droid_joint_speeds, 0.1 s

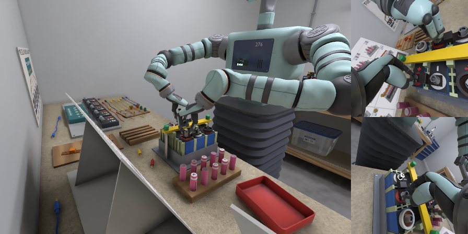R joints 70 36 -73 80 141 -90 -59, 418 -51 124, 0 0 -100, -71 70 0, 1, tips 13 29 104, 14 49 105, 5 37 54. L joints 54 42 -58 105 71 -71 45, 469 55 123, -1 1 -100, -71 71 1, 1, tips 13 -31 103, 13 -51 105, 5 -37 55. Torso joints 352. Base. Camera 822 482 378, -54 -77 -34, -82 57 2

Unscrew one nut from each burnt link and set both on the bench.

[0.07, -0.13, -0.05, -0.18, 0.17, -0.33, -0.14, 1.00, -0.015, -0.061, 0.021, -0.004, 0.070, 0.029, 0.000, 0.000, 0.015, -0.01, -0.05, 0.00, 0.06, -0.11, -0.25, 0.55, 1.00, -0.008, 0.060, 0.020, -0.020, -0.080, 0.030, 0.000, -0.001, 0.015, 0.000, 0.000, 0.000, 0.00]
